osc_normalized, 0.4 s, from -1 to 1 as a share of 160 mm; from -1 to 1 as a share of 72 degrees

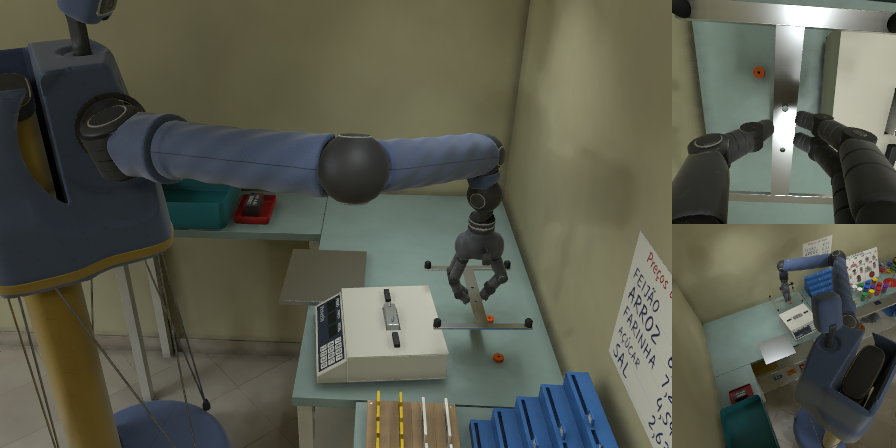R 776 -588 153, 1 -1 -100, -87 49 -2, 23, tips 0 -23 176, 15 22 178, -15 22 178. Base. Camera -79 -1553 1048, 39 78 -49, 89 -45 -1

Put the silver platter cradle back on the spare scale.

[-0.537, 0.235, 0.048, 0.003, -0.001, 0.024, 0.89, 0.000, 0.000, 0.000, 0.000, 0.000, 0.000, 0.000, 0.000, 0.000, 0.000, 0.000, 0.000]
